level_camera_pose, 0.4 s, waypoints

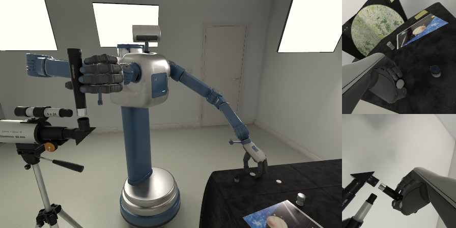R -238 77 475, -33 -8 -94, 94 -1 -33, 24, tips 22 41 177, 30 86 178, 5 87 178, -18 87 173, -39 84 155. L 521 743 992, 0 100 0, -62 0 78, 41, tips 21 -35 177, 30 -97 178, 6 -97 178, -17 -98 173, -39 -101 155. Camera 765, 0 32 95, 100 1 0
R440519369467492406594499467024t500500500i500500500m500500500r500500500l500500500 L630686498500600500438500578041t500500500i500500500m500500500r500500500l500500500

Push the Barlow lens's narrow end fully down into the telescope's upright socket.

R440522371467483407594495468009t500509498i500495498m500497499r499498499l500501500 L630671500500600500438500578040m500501500l500501500
